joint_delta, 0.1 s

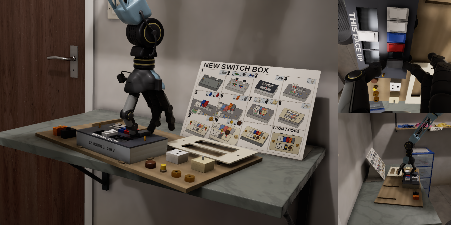R joints 38 42 7 103 -7 35 -14, 632 -355 86, 3 0 -100, 98 -22 2, 45, tips 0 -35 176, 30 95 176, 0 33 178, -30 95 176. Torso joints 528. Camera -355 -970 374, 86 46 -20, 48 -88 4

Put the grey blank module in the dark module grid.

R501492501501502507499508t500496500i500504498m500504500r500504498
